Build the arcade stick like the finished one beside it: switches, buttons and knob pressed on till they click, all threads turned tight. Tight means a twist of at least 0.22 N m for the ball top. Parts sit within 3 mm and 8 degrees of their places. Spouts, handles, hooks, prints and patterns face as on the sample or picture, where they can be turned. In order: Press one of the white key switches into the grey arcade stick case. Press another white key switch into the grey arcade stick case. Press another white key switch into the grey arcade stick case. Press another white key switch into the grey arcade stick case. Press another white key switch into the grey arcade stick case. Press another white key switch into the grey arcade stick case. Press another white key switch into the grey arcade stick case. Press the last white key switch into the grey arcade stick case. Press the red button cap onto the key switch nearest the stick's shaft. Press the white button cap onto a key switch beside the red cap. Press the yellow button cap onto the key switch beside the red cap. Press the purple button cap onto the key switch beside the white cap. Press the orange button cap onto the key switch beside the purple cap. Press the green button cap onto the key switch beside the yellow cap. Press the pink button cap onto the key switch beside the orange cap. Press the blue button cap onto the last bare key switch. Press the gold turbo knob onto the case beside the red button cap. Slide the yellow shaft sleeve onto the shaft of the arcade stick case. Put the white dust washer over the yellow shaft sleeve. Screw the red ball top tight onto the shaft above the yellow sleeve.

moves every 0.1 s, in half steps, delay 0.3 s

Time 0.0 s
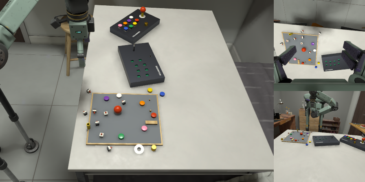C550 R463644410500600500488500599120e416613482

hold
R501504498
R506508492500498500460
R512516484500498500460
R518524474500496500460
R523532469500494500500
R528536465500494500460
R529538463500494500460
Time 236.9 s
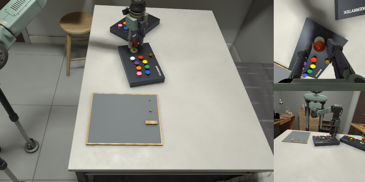C550 R510678472500600500560500580044e420618482

R500500500500500500500
hold
R500500500500502500478
R500500500500504500500
R500500500500514500500
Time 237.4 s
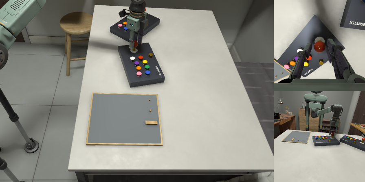C550 R510678473500600500550500587044e420617482

R500500500500550500500
R499500498500588500500
R499500498500608500500
R500500500500612500500
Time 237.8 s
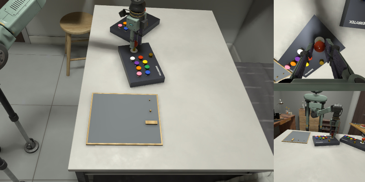C550 R510678473500600500556500583030e420618482

R500500500500614500490
R500500500500614500500
R502500499500610500500
R502500499500612500500
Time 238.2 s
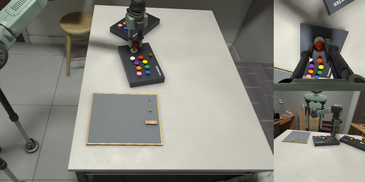C550 R510678473500600500598500521029e420622483

R502500499500614500500
R502500499500608500500
R502500499500584500500
R504500499500558500500
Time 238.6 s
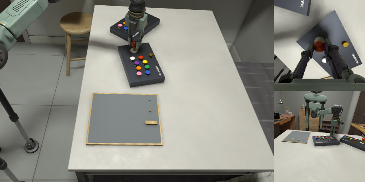C550 R510678473500600500584500445029e420625485

R504500499500540500500
R504500499500538500500
R503500497500538500500
R503500497500542500500
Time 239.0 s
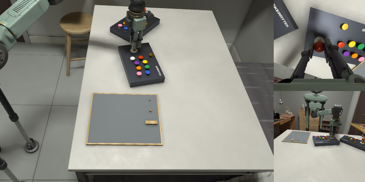C550 R510678473500600500543500410029e421627485

R503500497500566500500
R503500497500594500500
R503500497500608500500
R503500497500612500500
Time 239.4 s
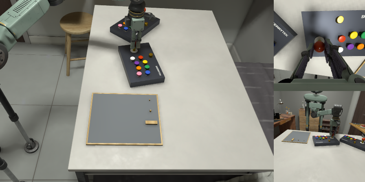C550 R510678473500600500514500401029e421628486

R503500497500614500500
R503500495500610500500
R503500495500582500500
R503500495500556500500
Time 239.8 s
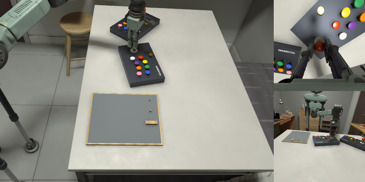C550 R510678473500600500442500418029e421631486

R503500495500542500500
R503500495500538500500
R503500495500538500500
R502500493498542501500
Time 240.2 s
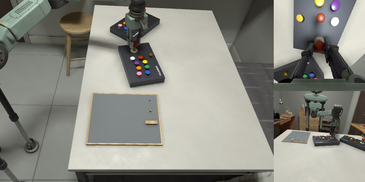C550 R510678473500600500407500462029e422632486

R502500493498566501500
R502500493498592501500
R500500494498610501500
R500500494498612501500
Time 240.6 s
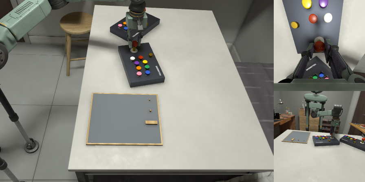C550 R510678473500600501401500488029e422633486

R500500494498612501500
R500500494498614501500
R498500494500612500500
R498500494500604500515
